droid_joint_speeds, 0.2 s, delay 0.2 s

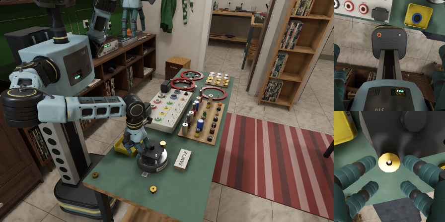R joints 102 57 -111 98 -85 78 -114, 492 -283 104, 0 0 -100, 90 -44 0, 30, tips 18 -23 131, 19 23 131, -19 22 131, -19 -22 131. L joints 154 -6 -128 47 -18 111 -46, 412 -1 510, 0 0 -100, 0 -100 0, 112, tips 19 66 131, 19 -66 131, -19 -66 131, -19 66 131. Torso joints 674. Base. Camera 702 -811 680, -14 82 -56, 98 19 3

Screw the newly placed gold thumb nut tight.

[-0.07, -0.08, 0.08, -0.13, 0.01, 0.04, -1.18, 0.83, 0.005, -0.009, 0.001, 0.000, -0.015, 0.000, 0.000, -0.012, 0.000, 0.000, 0.012, 0.000, 0.00, 0.00, 0.00, 0.00, 0.00, 0.00, 0.00, 0.00, 0.000, 0.000, 0.000, 0.000, 0.000, 0.000, 0.000, 0.000, 0.000, 0.000, 0.000, 0.000, 0.000, 0.000, 0.000, 0.00]
